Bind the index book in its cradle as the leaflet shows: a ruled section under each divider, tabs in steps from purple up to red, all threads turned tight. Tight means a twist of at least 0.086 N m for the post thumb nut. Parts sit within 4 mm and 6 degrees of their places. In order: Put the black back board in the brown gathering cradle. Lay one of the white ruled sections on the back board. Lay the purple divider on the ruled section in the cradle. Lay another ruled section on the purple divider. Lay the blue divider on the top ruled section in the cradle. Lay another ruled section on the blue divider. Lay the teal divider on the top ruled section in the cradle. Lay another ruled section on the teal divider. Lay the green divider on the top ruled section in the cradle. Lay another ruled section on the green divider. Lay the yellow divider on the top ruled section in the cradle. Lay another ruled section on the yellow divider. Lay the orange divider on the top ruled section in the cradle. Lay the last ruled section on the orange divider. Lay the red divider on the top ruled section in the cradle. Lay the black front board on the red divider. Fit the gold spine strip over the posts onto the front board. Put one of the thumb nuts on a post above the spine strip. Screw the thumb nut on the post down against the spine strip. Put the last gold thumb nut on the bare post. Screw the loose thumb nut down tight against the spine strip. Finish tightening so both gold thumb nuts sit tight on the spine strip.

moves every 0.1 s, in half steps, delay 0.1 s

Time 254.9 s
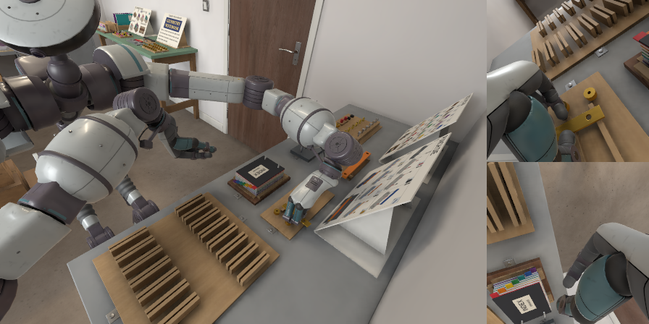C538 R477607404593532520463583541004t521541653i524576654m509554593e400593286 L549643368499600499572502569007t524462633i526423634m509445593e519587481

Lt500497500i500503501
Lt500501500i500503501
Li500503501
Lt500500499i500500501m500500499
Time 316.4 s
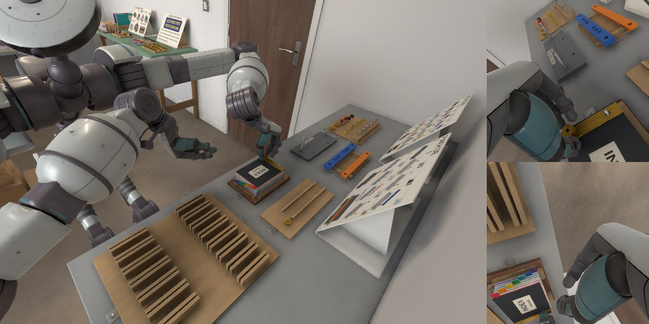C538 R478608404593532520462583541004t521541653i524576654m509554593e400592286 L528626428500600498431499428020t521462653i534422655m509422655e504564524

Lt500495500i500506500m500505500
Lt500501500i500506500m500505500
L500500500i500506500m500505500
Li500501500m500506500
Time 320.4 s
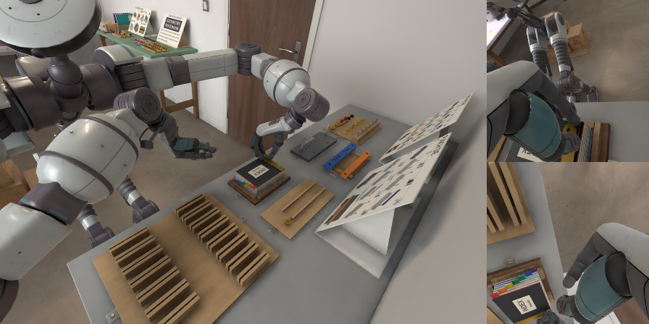C538 R478608404593532520462583541004t521541653i524576654m509554593e400593286 L527626428500600500598500479011t523460654i535429656m509428655e508564517

L500500500500438500500t500501500i500498499m500498499
L498500501500404500500t500504500i500496500m500496500
Re501500502 L500500503498390501500t500506500i500491500m500493500e450522589
L501500502497388500500t499506499i500490499
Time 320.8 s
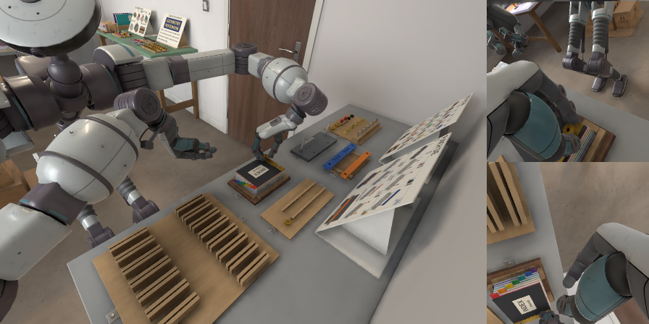C538 R478608404593532520462583541004t521541653i524576654m509554593e399593286 L527626428500600502592499540019t522463654i534425655m509424655e501567530

L501500502497390500500t499501500i499493500
L498500501496392501500t499498500i499499500
L498498501494400499500i499502500
L500498503496408498500i500503500
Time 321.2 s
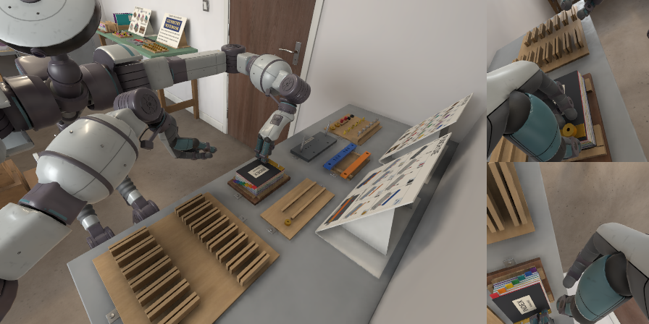C538 R478608404593532520462583541004t521541653i524576654m509554593e399593286 L527626428499600502536499593024t521464653i534419655m509420655e488574548

L501498502496416498500
L500500500496420498500m499503499
L501500502498422497500e461520532
L505500504498424497500m498508498
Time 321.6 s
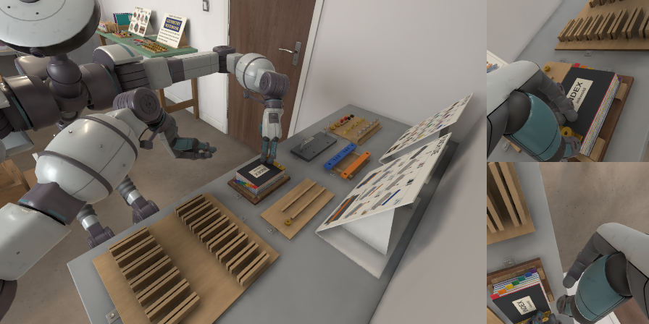C538 R477607404593532520463583541004t521541653i524576654m509554593e399593286 L526625427499600501477499597026t521464653i534421655m510414656e479577556

L509502506498424497500m498509497
L507504507500424497500m498510497
L507506507502420499500i500496501m497512496
L510508507502418499500i501494502m497514495
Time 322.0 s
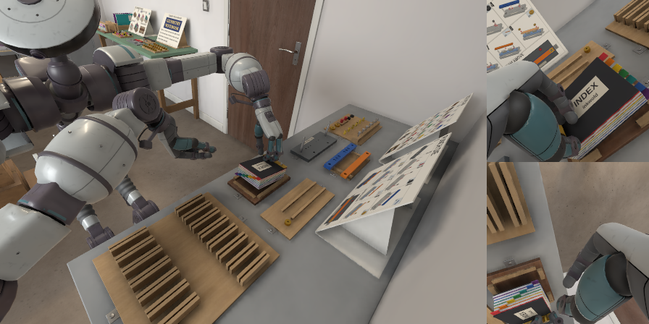C538 R477607404593532520463583541004t521541653i524576654m509554593e400593286 L526624426499600499429500570023t521464653i533426653m512414657e478578557

L510510510503416498500i501492503m496515495
L506506505503412498500i501497501m499504499e555476449
Re497496500 L499500498503408498500i500501500m500496502e570462429
L498498497503404498500m501493502
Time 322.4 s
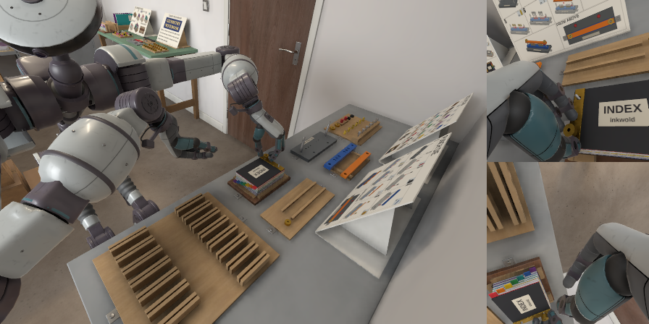C538 R478607404593532520462583541004t521541653i524576654m509554593e400593286 L528626428499600498403499523020t521464653i534419655m508427652e484575552

L500496500503390498500
L503498498504390499500e584454380
L500502497506392501500e575460381
L499498498507414500500t500495500i500505500m500503501e553466406
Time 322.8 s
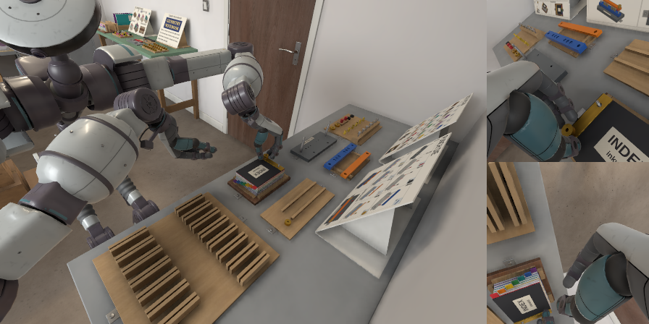C538 R478608404593532520462583541004t521541653i524576654m509554593e400593286 L528626428500600497420498440022t521464653i534421655m509421654e503565527

L499498498507456500500t500494500i500507500m500504501
Li500507499m500505500
Lt500495500i500507500m500506500
Lt500499500i500507500m500506500
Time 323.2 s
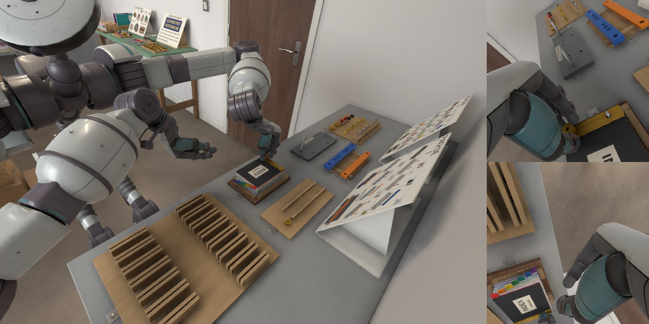C538 R478608404593532520462583541004t521541653i524576654m509554593e399593286 L527626428500600500433500425012t522459654i534428655m509426655e506563520

L500500500500500500500i500501500m500502500
L500500500t500494498i499502498m500502498
L500500500500502500500t501489496i499503497m500503497
L500500500500526500500t501486496i498506498m500505497
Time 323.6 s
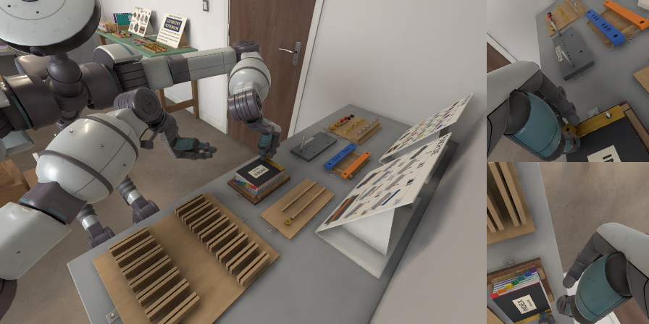C538 R478608404593532520462583541004t521541653i524576654m509554593e399593286 L527626428500600500433500426009t521458653i534429654m509427655e506563521

L500500500500566500500e466510563
L500498503500594500500
L500498503500602500500i499506498
L500500503497600500500
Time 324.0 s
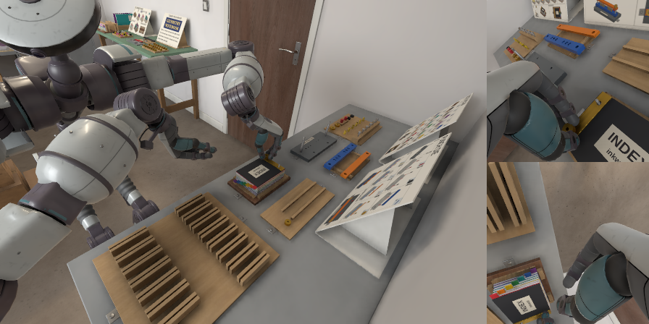C538 R478607404593532520462583541004t521541653i524576654m509554593e399593286 L527626428499600501405500469008t522457653i534429655m509427654e500566531

L500500503497598500500
L501500502497594500500
L501500502496588501500
L501500502496584501500
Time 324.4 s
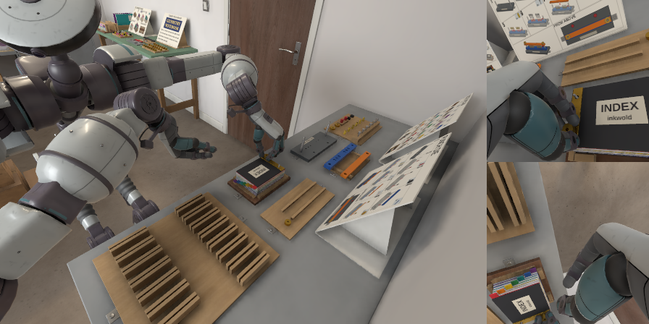C538 R478607404593532520462583541004t521541653i524576654m509554593e399593286 L527626428500600502411499546008t522457653i534430655m509427654e482576553

L501500502496580501500
L502500499497576502500
L502500499497574502500
L502500499498574501500
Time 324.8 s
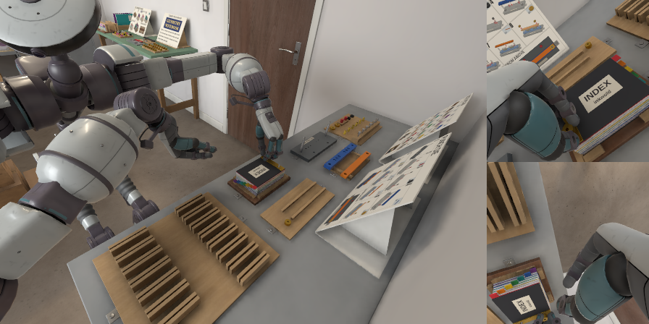C538 R478608404593532520462583541004t521541653i524576654m509554593e399593286 L527626428500600501451499587008t522457653i534430655m509427654e477578558

L502500499498576501500
L502500499498576501500
L500500497500578503500
L500500497500582503500
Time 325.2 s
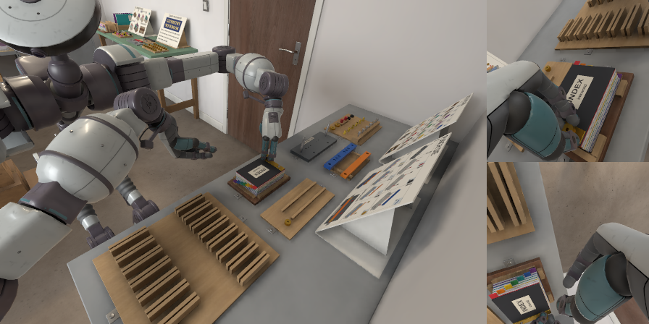C538 R478608404593532520462583541004t521541653i524576654m509554593e400593286 L528626428501600500507500600008t522457653i534430655m509427654e482576554

L500500497500586503500
Re501500502 L499500498501594502500e562472432
L498500497504604502500
L498498497504614502500
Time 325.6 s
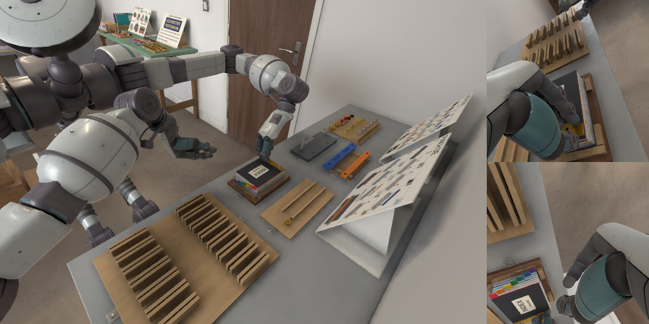C538 R478608404593532520462583541004t521541653i524576654m509554593e400593286 L528626429501600499569500572008t522457653i534430655m509427654e494571541

L499500496504614502500e570472402
L499500496504612502500e559470400
L498500497504610502500e549466407
L498500497503582500500
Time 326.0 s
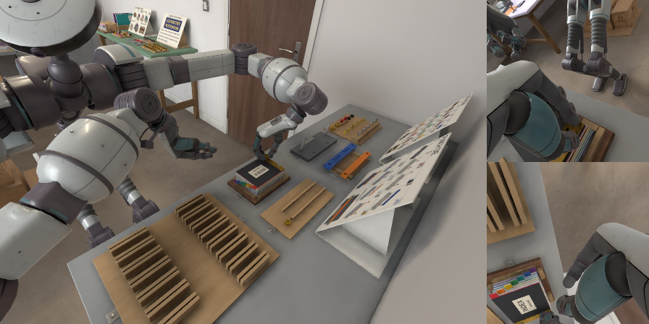C538 R478608404593532520462583541004t521541653i524576654m509554593e399593286 L528626428500600498600500497008t522458654i534430655m509428654e506565521

L498500497504538499500
hold
L497500500503502500500
hold
